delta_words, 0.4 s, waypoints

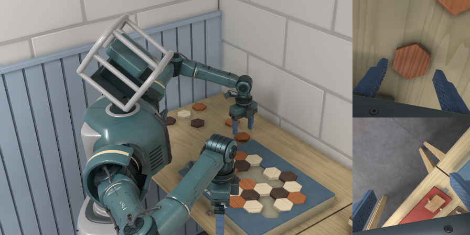R 80 889 1005, 0 100 0, 12 0 99, 110. L 229 1108 1770, -1 100 1, 85 0 52, 68. Base. Camera 1153, -2 51 86, 100 4 0

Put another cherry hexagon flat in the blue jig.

R right 0 L down 25 away 1 tipaway 0 B500500500
